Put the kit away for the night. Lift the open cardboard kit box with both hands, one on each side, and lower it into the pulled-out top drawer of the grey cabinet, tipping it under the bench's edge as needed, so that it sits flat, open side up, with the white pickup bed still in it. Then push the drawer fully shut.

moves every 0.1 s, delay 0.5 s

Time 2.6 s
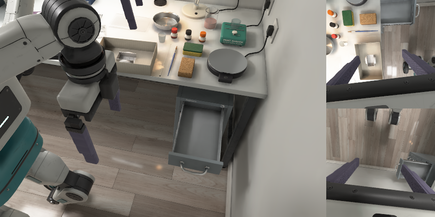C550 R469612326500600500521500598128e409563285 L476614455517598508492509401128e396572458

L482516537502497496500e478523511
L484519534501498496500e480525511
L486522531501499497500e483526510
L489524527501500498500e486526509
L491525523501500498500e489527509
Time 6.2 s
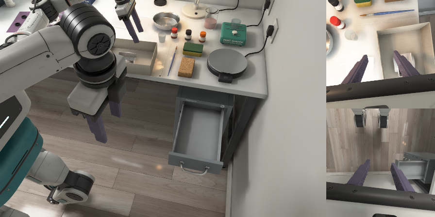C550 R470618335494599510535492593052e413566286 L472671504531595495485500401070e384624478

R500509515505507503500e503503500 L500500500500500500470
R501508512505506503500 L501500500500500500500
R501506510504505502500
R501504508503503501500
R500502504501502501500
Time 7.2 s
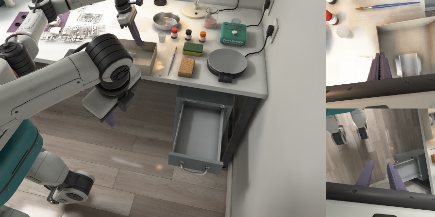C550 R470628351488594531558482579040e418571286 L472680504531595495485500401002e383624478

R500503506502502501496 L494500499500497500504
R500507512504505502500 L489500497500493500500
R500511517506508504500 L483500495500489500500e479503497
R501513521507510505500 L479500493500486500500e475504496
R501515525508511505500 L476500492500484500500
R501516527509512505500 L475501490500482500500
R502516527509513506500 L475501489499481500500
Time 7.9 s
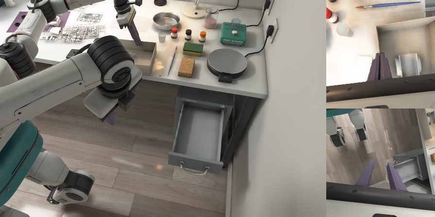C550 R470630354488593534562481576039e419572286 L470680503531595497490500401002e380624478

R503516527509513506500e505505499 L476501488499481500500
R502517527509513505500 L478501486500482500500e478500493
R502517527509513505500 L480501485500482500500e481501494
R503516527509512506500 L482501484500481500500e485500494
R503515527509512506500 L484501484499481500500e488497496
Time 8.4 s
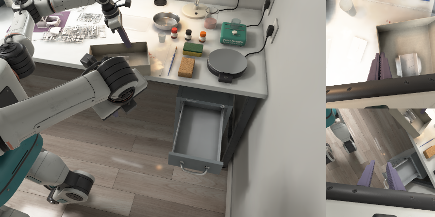C550 R471638367487586550579478558036e422577285 L457680498530595507522500402002e364624475

R502517527509513505500 L486501482499481500500e492498497
R502517526509513505500 L488501480500481500500e496497498
R503516526509512506500 L490501479500481501500e500498501
R504516526509512506500 L492502479499481500500
R503516527509513505500 L495502478499481500500
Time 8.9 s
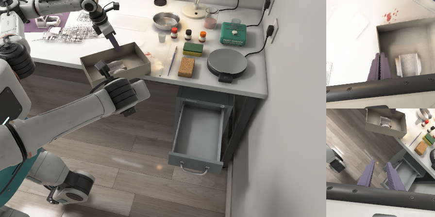C550 R473646381492576565591479536036e425580286 L447680491527595517551500414002e355624472

R503516526509513505500 L497502476500481501500
R504515526509513506500 L500502475499481501500
R504515525509512505500 L502502475499481500500
R503514522508511504500 L504502476499483500500
R502512518507510504500 L506502477499485501500
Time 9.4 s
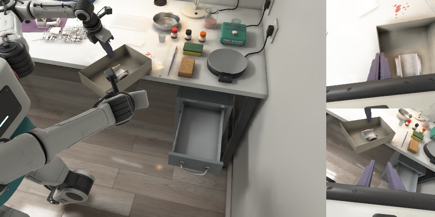C550 R474656397503562579599487507036e430589288 L441680478519595526581500441002e354622472

R502509514505507504500 L506502482499488501500
R502507510504505502500 L505502487499492500500
R501503506502503501500 L502502492
L501502497499499501500e505503501
L501502499e503504501
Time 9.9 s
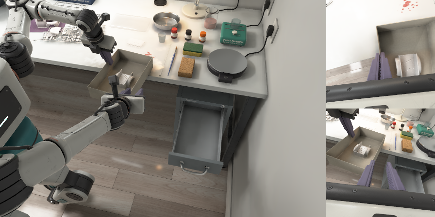C550 R476664410516550585599497484036e434600291 L442680465509595531596500472002e368621476

hold
hold
hold
hold
Re502506496
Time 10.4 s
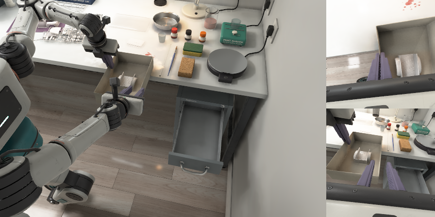C550 R477666412519547586598500479036e435603292 L443680462507594532598500479002e373621477

hold
Re502507496
hold
Re502507496
hold
Re503511495
hold
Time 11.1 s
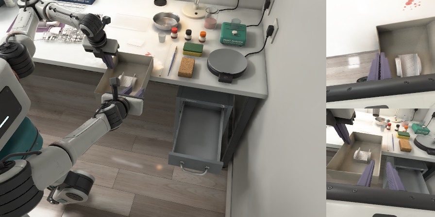C550 R477666412519547586598500479036e436605291 L443680462507595532598500479002e374622477

Re502510495
Re502512494
Re503515496
Re502517493
Re502519494
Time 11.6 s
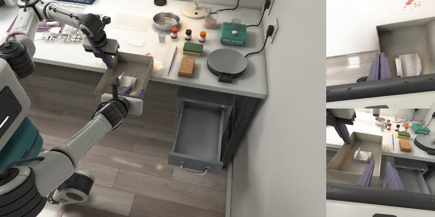C550 R476666412518547586598500479036e437609289 L443680462507595532598500479002e374622477

Re502521496
Re501526495 Le501499500
R501502501500500500494e500529498
R501508504e499521502
R501514508501500499500
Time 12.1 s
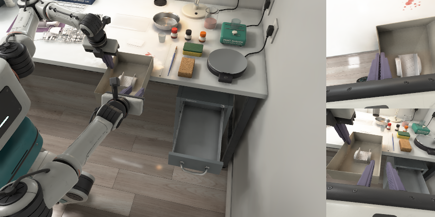C550 R477666412519547586598500479036e438618285 L443680462507595532598500479002e374622477

R502518511
R502518511
R501515509
R502511506
R501506503
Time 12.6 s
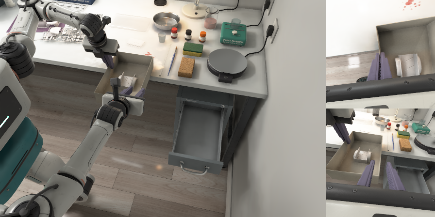C550 R477668414518547586598500479030e438630286 L443680462507595532598500479002e374622477

hold
hold
R500500501500499500470
hold
hold
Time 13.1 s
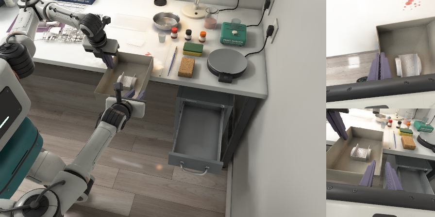C550 R478676418519547587598500479030e437636291 L443680462507595532598500479002e374622477

hold
hold
hold
hold
hold
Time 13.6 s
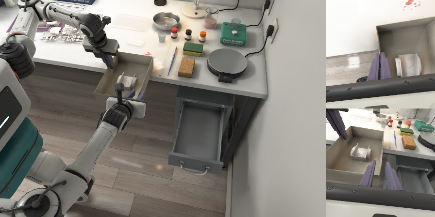C550 R478676418518546587598500480030e437637291 L443680462507595532598500479002e374622477

hold
R500499500500500500504 L501501499
R501493498 L503495497
R504487494500501500500 L506488494498501500500
R509485485500503500500 L515485487499503500500
R515488474501505500500 L524487480499506500500
R519491466501507500500 L532490474500508501500
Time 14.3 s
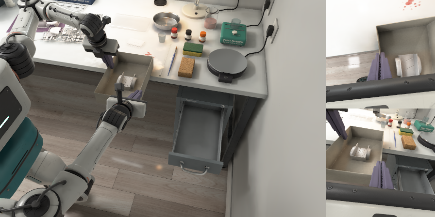C550 R478676418518547587598500479002e437636291 L443680462506595532598500479002e374622477

R522493462501508500500 L537493470499509500500
R525496461500509500500 L542496470499510500500
R526500463500510500500 L544500471499510500500
R527504466500509500500 L544504474499510499500
R527509470501509500500 L544508476499510499500
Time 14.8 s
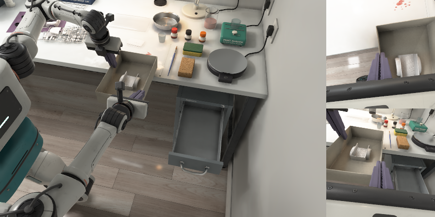C550 R483670409524547585596500473002e438628281 L451674455508595531596500473002e389622478

R527516474501509500500 L544515480499510500500e535503487
R527522478500509500500 L544522484499509499500e530503486
R526526483500509499500 L543526488499509499500e525506486
R524530487501509499500 L541529490500509499500e523509486
R523532489501508500500 L539531492500508499500e521509486
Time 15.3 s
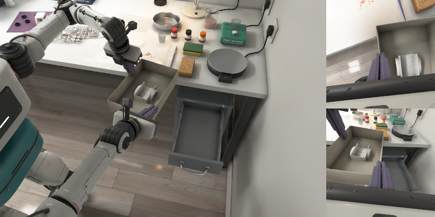C550 R497670389539547579590500456002e437624269 L474674440513595528590501456002e416624472

R523533492501508500500 L538532494499508499500e519509486
R523534493500508499500 L538534495499508499500e520510484
R523535493500507499500 L538534494500508499500
R523535494500507500500 L537533495500507499500
R522535496500506500500 L535533496500506500500
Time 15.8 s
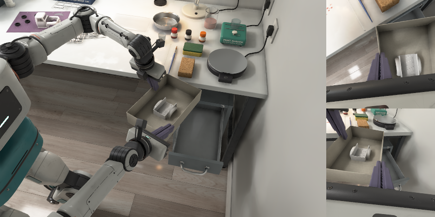C550 R511683378552547571581500441002e436635269 L497687432518595526581501441002e431627464

R519532498500504500500 L529529497500505499500
R515528499500503500500e501495532 L523525497500503499500
R510521500499502500500e502488532 L516520498499502499500
R506517500499501500500e501489529 L509516499
R503510501e499493520 L504510499
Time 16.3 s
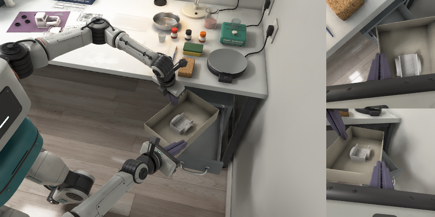C550 R524702373562547563572500430002e434649279 L518706429521595522571501430002e443634453

Re499497509 L501503499500500499500
R499500501
hold
hold
hold
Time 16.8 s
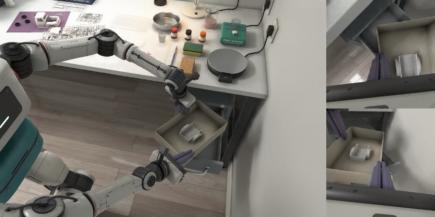C550 R531714372565547560568500427002e435646292 L527718428522595521568501427002e447639447

hold
hold
Re499505496
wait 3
R499504501500500500500 L500503500
R499508501 L500507500
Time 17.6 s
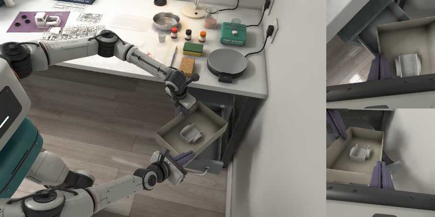C550 R531715372565547560568500427002e434646293 L528719428522595521568500427002e447639446

R499508501 L500507500500500499500
R499505501499500499522 L500505500
hold
hold
hold
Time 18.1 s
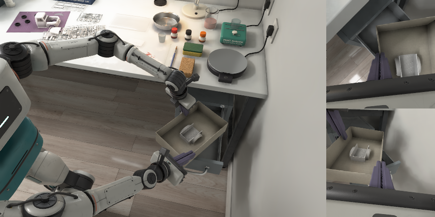C550 R531715372565546560568500427002e434648293 L528719428523595521568500427002e447639446

hold
hold
R495495496500500501500
R490486491
R487477483 L500501501501496499500
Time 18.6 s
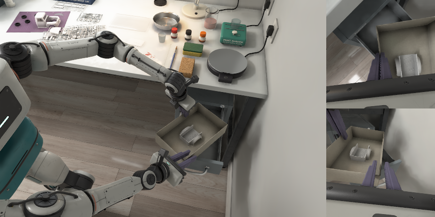C550 R531717373565546560568499427024e433650295 L528721428523595520568499427002e447640446

R482474476501500499526 L500501501501493499500
R479475468 L499501501501491500500
R476479463 L499500500501488500500
R474484462e485496448 L499501499501486500500
R473488461 L498501499501485500500
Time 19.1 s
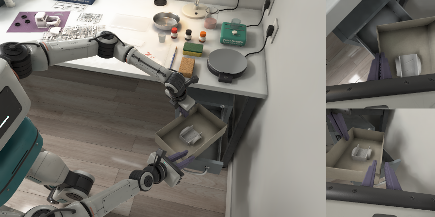C550 R528713370565547560568499427024e434650286 L528721428523595520568499427002e447640446

R473489460 L498501498501485500500
R473490460 L499501498500485500500
R473490460e477485458 L499502497500485500500
R474491461500499501500e476482461 L499503496499485500500
R476492464e476484467 L500506496498486501500
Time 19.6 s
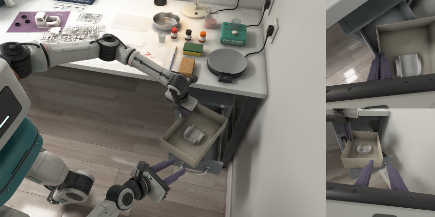C550 R514701349566546560568499426050e424654250 L527722427516595525584500446002e449641442

R479493469e478484473 L500510497495488501500
R484495476 L499516499492492502500
R489497484 L499520500489496502500
R494500492 L500521501488499502500
L500519501489499502500
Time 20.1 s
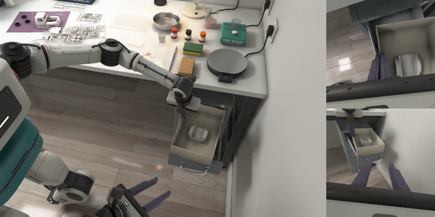C550 R501695329566546560568499427050e413649232 L526723426509596526595500469002e452642437

L501514500493500501500
L500509500496500501500
R500500500 L500505500498500500500
hold
L500504501
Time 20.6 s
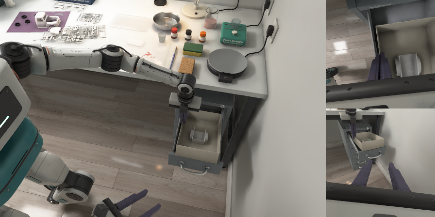C550 R494693319565546560568499427050e404644222 L525732425502600506598500479002e452646434

hold
hold
L502502507500500500500
L505501513501500500500
L506503517503500500500
L506505518506500499500
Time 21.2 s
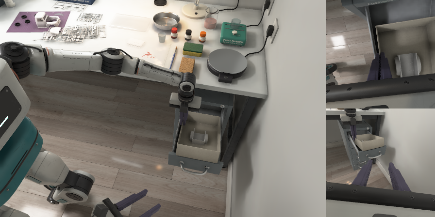C550 R494693319565546560568499427050e404644222 L526735425501600500598499479002e453648431

L503507512508500498500
L501507505509500498500
L500508501509500498500
L500508498509500498500
L499508497509501498500
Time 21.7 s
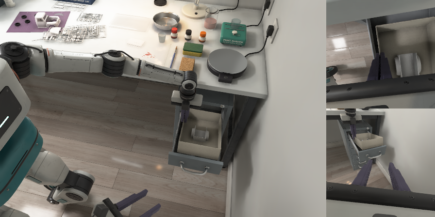C550 R494693319565546560568499427050e404644222 L528735431501600505598500479002e455648427

L499508496508501498500
L499507496506500499500
L499505497504500499500
L499503498
hold
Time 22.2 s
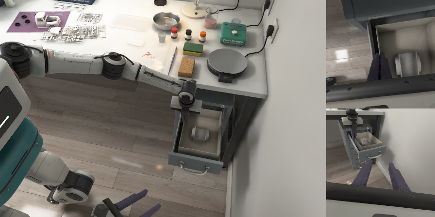C550 R494693319565546560568499427050e404644222 L528739432505597522598500479002e454649427

hold
L500502500499500500511
hold
hold
hold
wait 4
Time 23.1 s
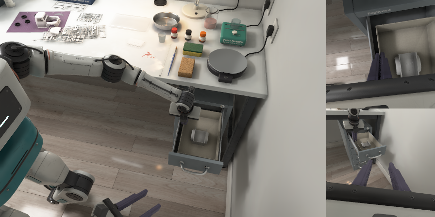C550 R494693319565546560568499427050e404644222 L528741431507595532598500479002e454651425

L499489498e502491507
L499477495
L497469487501500500500
L495468477
L493473465502501500500
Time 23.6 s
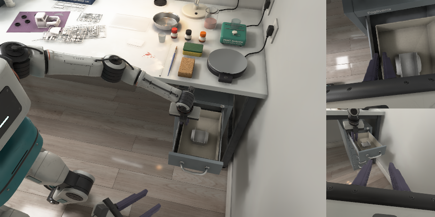C550 R494693319565546560568499427050e404644222 L528741431507595531598499479013e454651425

L490481456503501500487
L489488451504501500500
L489492450504501500500e510498475
L490494449503501500500e510498471
L489495449503501500500e508500469
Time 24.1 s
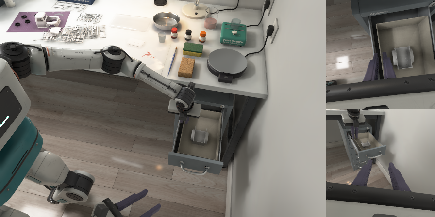C550 R494693319565546560568499427050e404644222 L526726421508594533598499478013e455644430

L489498449504501499500e507503464
L489502449504502499500e505505460
L490511452503502500500e502508457
L491520459502501500500
L495531476
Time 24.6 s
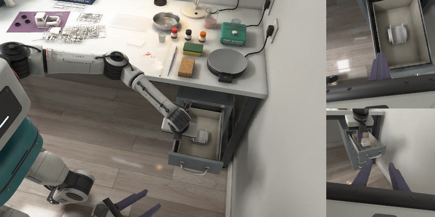C550 R494693319565546560568499427050e404644222 L520722396509592538597500476000e458644420

L499537495
L502528510
L504514516500500499500
L503505512
hold
